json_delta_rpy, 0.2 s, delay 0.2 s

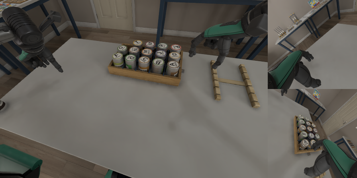R 534 -98 975, 2 0 -100, 60 80 2, 71, tips 15 4 125, 24 90 126, 7 90 126, -10 40 66, -21 39 60. L 404 473 932, 9 -1 -100, -16 -99 -1, 74, tips 15 -2 125, 23 -92 126, 6 -91 125, -10 -40 66, -21 -39 59. Base. Head 17 43. Camera 152 25 1245, 57 21 -79, 29 -96 -5

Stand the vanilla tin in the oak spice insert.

{"right": {"grip": 0.74}, "left": {"position": {"x": -34.7, "y": 33.9, "z": -1.5}, "rotation": {"roll": 0.0, "pitch": 0.7, "yaw": 4.0}, "grip": 0.78}}
